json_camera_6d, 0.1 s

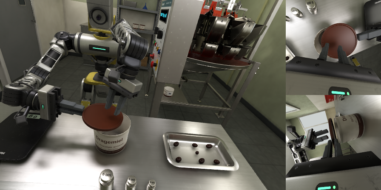R -212 51 497, 96 25 9, -26 83 49, 9. L -99 44 487, -37 85 36, -81 -49 32, 29. Camera 1355, 15 -86 -50
{"right": {"position": [-0.212, 0.051, 0.497], "rotation": [-0.042, 0.495, -0.868, -0.260, 0.834, 0.488], "gripper": 0.009}, "left": {"position": [-0.099, 0.044, 0.487], "rotation": [-0.449, 0.177, -0.876, -0.812, -0.490, 0.317], "gripper": 0.029}}

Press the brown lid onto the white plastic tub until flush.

{"right": {"position": [-0.179, 0.057, 0.498], "rotation": [-0.051, 0.496, -0.867, -0.299, 0.820, 0.487], "gripper": 0.006}, "left": {"position": [-0.099, 0.044, 0.487], "rotation": [-0.448, 0.177, -0.876, -0.812, -0.490, 0.317], "gripper": 0.029}}
